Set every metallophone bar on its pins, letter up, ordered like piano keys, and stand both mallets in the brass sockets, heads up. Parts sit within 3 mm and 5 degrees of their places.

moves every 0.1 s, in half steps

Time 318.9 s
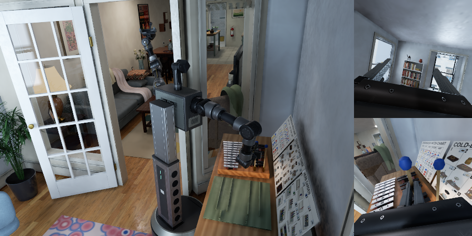C524 R631754653547521585588500452007e595678584 L432541812498467406400503501110e437625839

R496514500
R498514499
R498514499
R498514499
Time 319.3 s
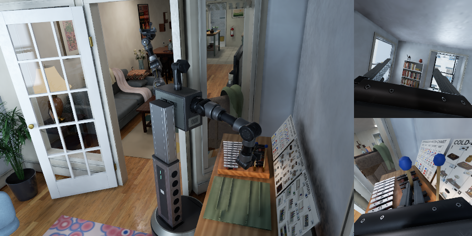C524 R631756653547522585588500452007e595681584 L432541812498467406400503501110e437625839

R496514498
R496514498
R496514498
R498514499
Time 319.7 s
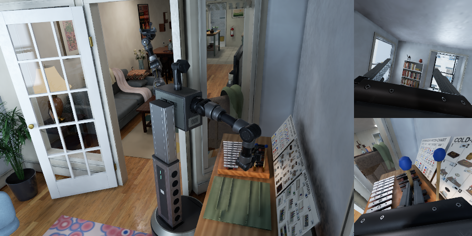C524 R631759653547522585588500452007e595683585 L432541812498467406400503501110e437625839

R498512499
hold
hold
hold
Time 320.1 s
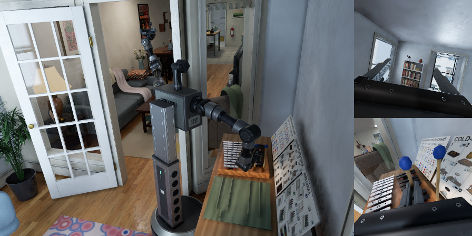C524 R631759653547521585587500452007e595684585 L432541812498467406400503501110e437625839

hold
R497504501498500499500
R497502501
hold
R498502499500500500510
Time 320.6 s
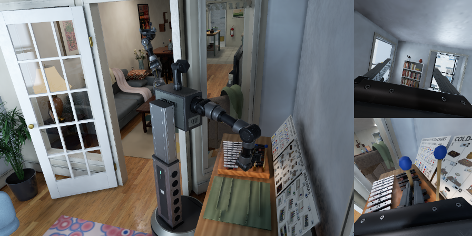C524 R631759654547522585587500452007e595684585 L432541812498467406400503501110e437625839

R498502499500500500506
hold
hold
hold
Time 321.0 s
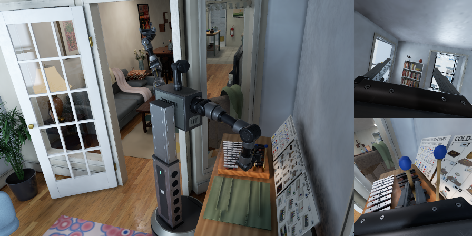C524 R631760654547522585587500452013e595684585 L432541812498467406400503501110e437625839

hold
R496502498500500500522
hold
hold
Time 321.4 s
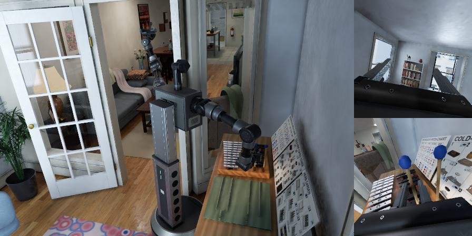C524 R631760654547522585587500451034e595684585 L432541812498467406400503501110e437625839

hold
hold
hold
R498500499
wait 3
R498502504497500501481
R499502506493500501465
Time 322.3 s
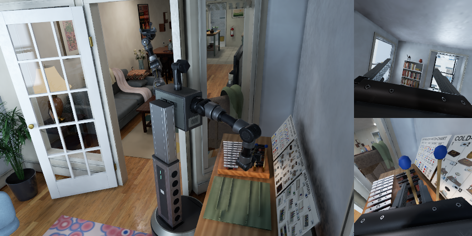C524 R632760654547523585587500451022e595684585 L432541812498467406400503501110e437625839

R499502506
R497502501497500501500
hold
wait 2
R496502498
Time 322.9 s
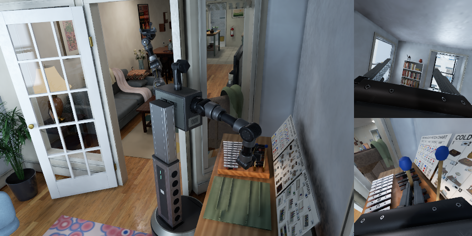C524 R632760655547525584587499451007e595682585 L432541812498467406400503501110e437625839

R495500498501500498500
R495498496503500499500
R496498494504500500500
R496500494505500498500
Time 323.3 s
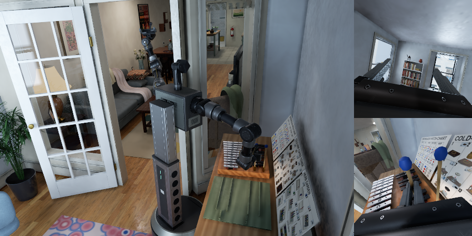C524 R632759654547523585587500451007e595682585 L432541812498467406400503501110e437625839

R495504496
hold
hold
R498502499500500500510
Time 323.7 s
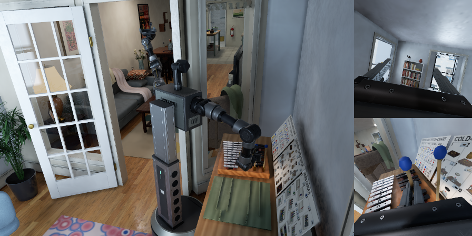C524 R631759654548522585587500451007e595684585 L432541812498467406400503501110e437625839

R498502499500500500506
hold
hold
hold
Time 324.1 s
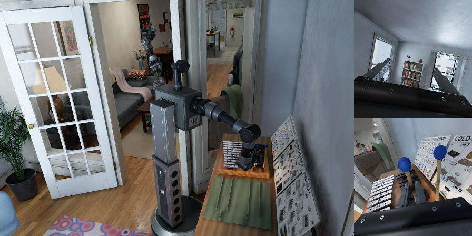C524 R631760654547522585587500451013e595684585 L432541812498467406400503501110e437625839

R496502498
R496502498500500500522
hold
hold
hold
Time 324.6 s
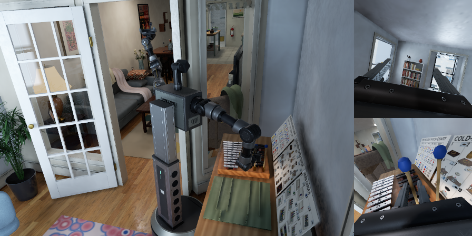C524 R631760654547522585587500451030e595684585 L432541812498467406400503501110e437625839

hold
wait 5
R495500496501500498481
R494500495504500495465e507512510
R494502495e507512510
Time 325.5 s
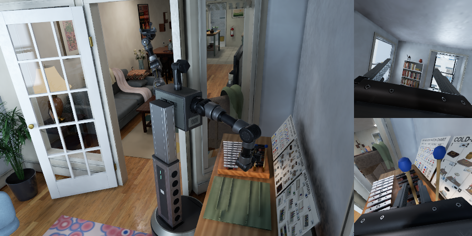C524 R631759653548521585587499451019e595685585 L432541812498467406400503501110e437625839

Re509508510
R496502498
hold
hold
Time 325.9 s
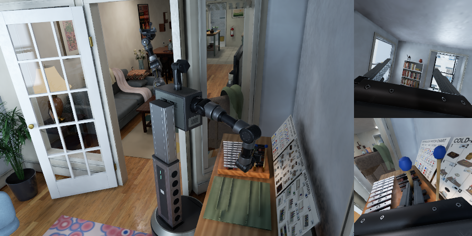C524 R631759653548520586587499451007e596686586 L432541812498467406400503501110e437625839

hold
R498500499499500502500
R499498502
R501498503497500503500
R499500502
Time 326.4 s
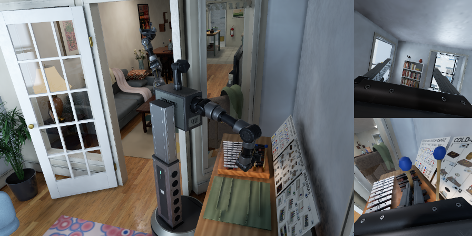C524 R631759653548521585587500451007e596684586 L432541812498467406400503501110e437625839

R497504501
R498506499
hold
R496502498500500500510
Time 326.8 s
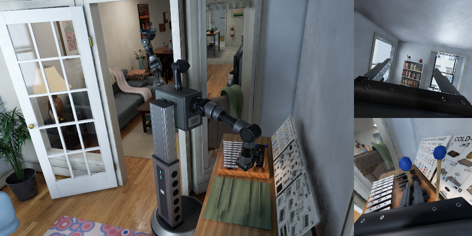C524 R631759654548522585587500451007e596684586 L432541812498467406400503501110e437625839

R496502498500500500506
hold
hold
hold
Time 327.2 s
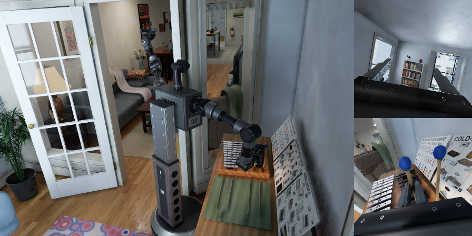C524 R631760653548522585587500451013e596684586 L432541812498467406400503501110e437625839

hold
R497502501500500500522
hold
hold
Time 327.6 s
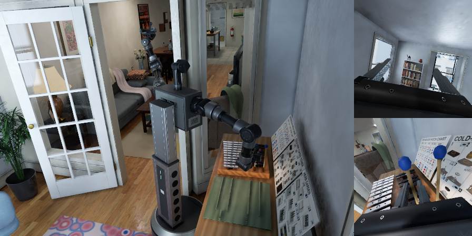C524 R631760654548522585587500451030e596684586 L432541812498467406400503501110e437625839

R496502498
hold
hold
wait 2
R483496475
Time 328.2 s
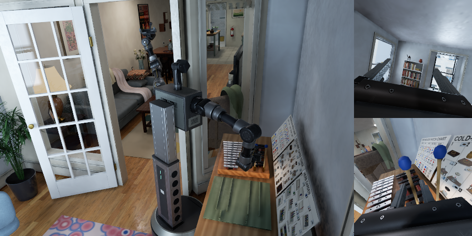C524 R631760654548522585587500451035e596684586 L432541812498467406400503501110e437625839

R470490449498500499525
R457488424497502501500
R455492420496506505500
R462498433489514510500
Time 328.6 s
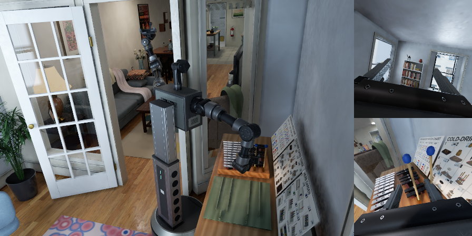C524 R623757640549526583586501449060e594681583 L432541812498467406400503501110e437625839

R475506454483522514500
R481510463479528517500
R480512467478528519500
R481512465478528521500
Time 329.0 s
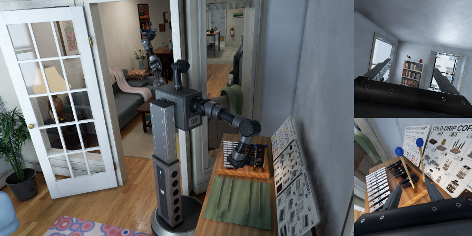C524 R620759632559543568575502434060e593673581 L433541813498467406400503501110e437625839

R481512465478528521500
R481512465478528519500
R480512467481526518500
R482510472485520515500
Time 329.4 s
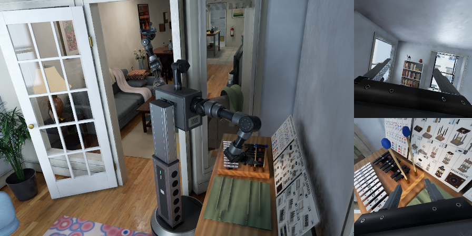C524 R617761626563559550561501421060e592666580 L432541812498467406400503501110e437625839

R486508478488516512500
R490504487492510507500
hold
hold
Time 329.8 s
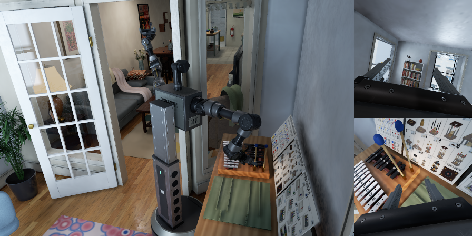C524 R616761624563564543557500418060e592663580 L432541812498467406400503501110e437625839

hold
hold
hold
hold
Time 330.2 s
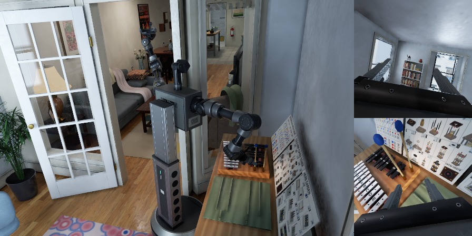C524 R616761624563564543557500418060e592663580 L432541812498467406400503501110e437625839

hold
hold
hold
hold
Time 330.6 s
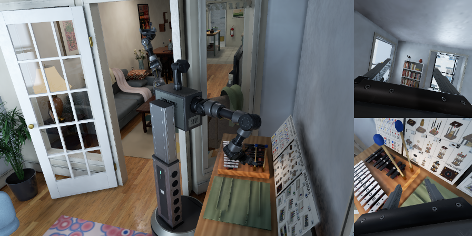C524 R616761624563564543557500418060e592663580 L432541812498467406400503501110e437625839

done
